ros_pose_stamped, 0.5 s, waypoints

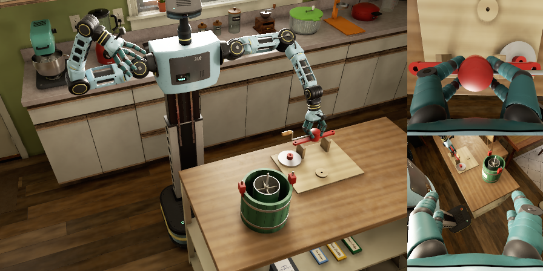R 259 -260 649, 33 66 -67, 89 -46 -2, 112, tips 19 -66 131, 19 66 131, -19 66 131, -19 -66 131. L 401 560 143, 33 1 -94, 1 -100 0, 31, tips 19 24 130, 19 -23 130, -19 -24 130, -19 25 130. Base. Camera 1576 -402 1338, -73 23 -64, 32 95 -3
right_pose: {position: {x: 0.2588, y: -0.2599, z: 0.6492}, orientation: {x: -0.783, y: -0.471, z: -0.344, w: 0.218}}
right_gripper: {position: 0.1117}
right_thumb: {thumb_x: 0.0186, thumb_y: -0.0658, thumb_z: 0.1312}
right_index: {index_x: 0.0186, index_y: 0.0657, index_z: 0.1312}
right_middle: {middle_x: -0.0186, middle_y: 0.0657, middle_z: 0.1312}
right_ring: {ring_x: -0.0186, ring_y: -0.0657, ring_z: 0.1312}
left_pose: {position: {x: 0.4014, y: 0.5604, z: 0.1429}, orientation: {x: -0.986, y: -0.005, z: -0.166, w: 0.002}}
left_gripper: {position: 0.0314}
left_thumb: {thumb_x: 0.0188, thumb_y: 0.0243, thumb_z: 0.1298}
left_index: {index_x: 0.0186, index_y: -0.0232, index_z: 0.1299}
left_middle: {middle_x: -0.0186, middle_y: -0.0237, middle_z: 0.1299}
left_ring: {ring_x: -0.0186, ring_y: 0.0248, ring_z: 0.1301}
base: {forward: 0.0000, left: 0.0000, turn_left: 0.000}

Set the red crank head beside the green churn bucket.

right_pose: {position: {x: 0.2585, y: -0.2626, z: 0.6486}, orientation: {x: -0.782, y: -0.471, z: -0.346, w: 0.218}}
left_pose: {position: {x: 0.4518, y: 0.3677, z: 0.1358}, orientation: {x: -0.986, y: -0.005, z: -0.166, w: -0.001}}
left_gripper: {position: 0.0165}
left_thumb: {thumb_x: 0.0184, thumb_y: 0.0043, thumb_z: 0.1225}
left_index: {index_x: 0.0186, index_y: 0.0057, index_z: 0.1168}
left_middle: {middle_x: -0.0186, middle_y: 0.0041, middle_z: 0.1177}
left_ring: {ring_x: -0.0186, ring_y: -0.0057, ring_z: 0.1169}
base: {forward: -0.0001, left: -0.0001, turn_left: 0.000}
